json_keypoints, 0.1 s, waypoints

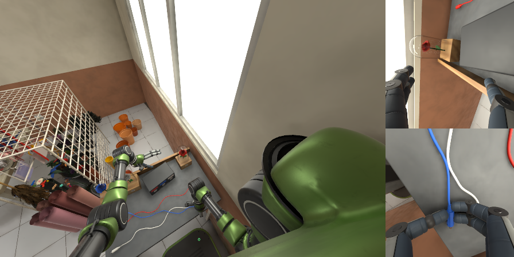R 279 -188 797, 10 -8 -99, 95 -29 12, 4, tips 0 -10 124, 12 10 129, -12 12 130. L 646 -44 959, -3 -83 -55, -5 55 -83, 126, tips 0 75 145, 12 -74 146, -12 -74 146. Base. Camera 103 -40 1761, 60 -35 -72, -50 -87 0
{"right": {"points": [267.2, -179.1, 915.8, 267.6, -184.8, 795.3, 290.6, -191.9, 798.2], "thumb": [0.0, -10.4, 124.5], "index": [11.5, 10.1, 128.6], "middle": [-11.5, 11.5, 129.6]}, "left": {"points": [649.5, 55.7, 1025.1, 642.2, -4.3, 898.3, 650.1, -84.7, 1020.0], "thumb": [0.0, 75.3, 145.2], "index": [11.5, -74.1, 146.3], "middle": [-11.5, -74.3, 146.4]}, "base": [0.0, 0.0, 0.000]}

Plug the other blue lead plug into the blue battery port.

{"right": {"points": [267.0, -178.7, 925.8, 269.6, -185.4, 805.6, 288.6, -191.3, 808.0], "thumb": [0.0, 7.4, 111.8], "index": [11.5, -6.3, 118.8], "middle": [-11.5, -7.6, 118.5]}, "left": {"points": [649.8, 54.7, 1025.4, 641.7, -4.7, 898.3, 650.4, -85.7, 1019.6], "thumb": [0.0, 75.1, 145.0], "index": [11.5, -73.4, 146.5], "middle": [-11.5, -74.2, 146.2]}, "base": [0.1, -0.6, 0.000]}
